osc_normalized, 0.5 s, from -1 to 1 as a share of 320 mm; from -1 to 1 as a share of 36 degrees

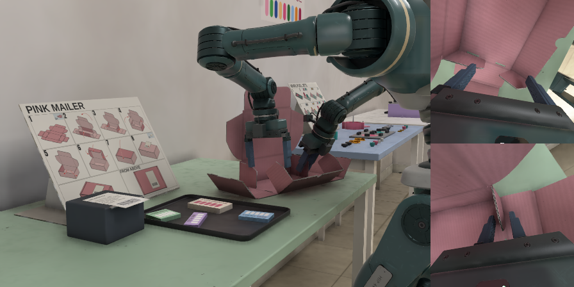R 461 -122 35, 50 2 -86, 1 -100 -2, 30. L 409 101 82, -10 -3 -99, -98 -18 10, 109. Base. Camera -504 1108 326, 74 -66 -14, -66 -75 -1

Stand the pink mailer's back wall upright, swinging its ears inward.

[-0.056, -0.004, 0.179, -0.005, 0.150, 0.001, 0.41, 0.000, 0.000, 0.000, 0.000, 0.000, 0.000, -1.00, 0.000, 0.000, 0.000]
